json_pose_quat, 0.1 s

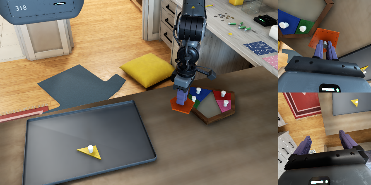R 589 -253 440, 0 0 -100, 0 100 0, 94. L 444 420 79, 0 0 -100, 68 -74 0, 16. Base. Camera 1081 21 717, -73 26 -64, 33 94 1
{"right": {"position": [0.589, -0.253, 0.440], "rotation": [0.000, 0.000, -1.000, 0.000], "gripper": 0.094}, "left": {"position": [0.444, 0.420, 0.079], "rotation": [0.000, -0.932, -0.363, 0.002], "gripper": 0.016}, "base": [0.000, 0.000, 0.000]}

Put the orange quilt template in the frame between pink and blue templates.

{"left": {"position": [0.455, 0.474, 0.079], "rotation": [0.001, -0.973, -0.229, 0.001], "gripper": 0.000}}
